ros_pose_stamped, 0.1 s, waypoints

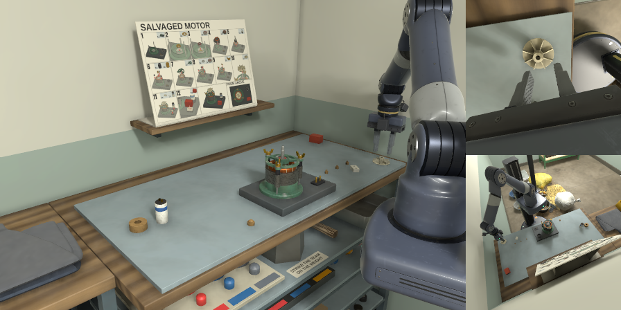R 238 -488 67, 0 2 -100, -99 16 0, 36. Base. Camera 60 850 514, 47 -81 -35, -87 -50 0
pose: {position: {x: 0.2376, y: -0.4881, z: 0.0668}, orientation: {x: -0.647, y: 0.763, z: 0.007, w: 0.005}}
gripper: {position: 0.0359}
base: {forward: 0.0000, left: 0.0000, turn_left: 0.000}

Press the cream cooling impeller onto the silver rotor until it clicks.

pose: {position: {x: 0.2337, y: -0.4973, z: 0.0608}, orientation: {x: -0.648, y: 0.762, z: 0.005, w: 0.003}}
base: {forward: 0.0000, left: -0.0001, turn_left: -0.001}
